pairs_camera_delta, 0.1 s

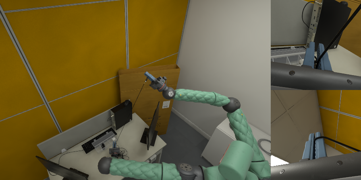R 75 -108 1013, -75 -63 -19, -40 21 89, 2. L -235 590 1695, -12 -68 73, 99 -6 10, 8. Camera 1702, 1 -78 -63

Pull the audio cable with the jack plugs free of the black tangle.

R: position x=+1 y=-5 z=-5 rotation rx=+0.3 ry=+0.0 rz=+0.0 grip=-2 | L: position x=-1 y=+2 z=+2 rotation rx=-1.8 ry=+0.7 rz=-0.1 grip=+1
